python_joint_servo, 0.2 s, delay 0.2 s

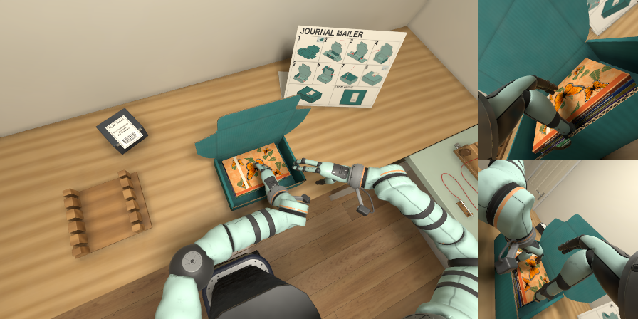R joints 2 69 7 126 103 -49 -5, 429 -275 191, 31 30 -90, 64 64 43, 81, tips 12 -10 103, 18 88 105, 4 89 105. L joints 83 -7 -85 65 53 -103 136, 492 -184 62, 29 1 -96, -95 -7 -29, 81, tips 13 12 103, 18 -89 104, 4 -90 105. Torso joints 246. Base. Camera 344 30 774, 31 -21 -93, -37 -93 9
right.servo_j([0.030, 1.207, 0.122, 2.200, 1.789, -0.864, -0.089])
right.gripper.move(0.081)
right.move_thumb(0.012, -0.010, 0.103)
right.move_index(0.018, 0.088, 0.105)
right.move_middle(0.004, 0.089, 0.105)
left.servo_j([1.455, -0.122, -1.480, 1.141, 0.917, -1.806, 2.368])
left.gripper.move(0.081)
left.move_thumb(0.013, 0.012, 0.103)
left.move_index(0.018, -0.089, 0.104)
left.move_middle(0.004, -0.090, 0.105)
torso.move(0.246)
base.move(0.000, 0.000, 0.000)

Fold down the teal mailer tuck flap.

right.servo_j([0.031, 1.211, 0.126, 2.204, 1.790, -0.864, -0.083])
right.move_thumb(0.013, -0.010, 0.104)
right.move_index(0.018, 0.088, 0.104)
right.move_middle(0.004, 0.090, 0.106)
left.servo_j([1.570, 0.105, -1.405, 1.481, 1.060, -1.895, 2.328])
left.move_thumb(0.013, 0.011, 0.103)
left.move_index(0.018, -0.089, 0.105)
left.move_middle(0.004, -0.089, 0.105)
torso.move(0.245)
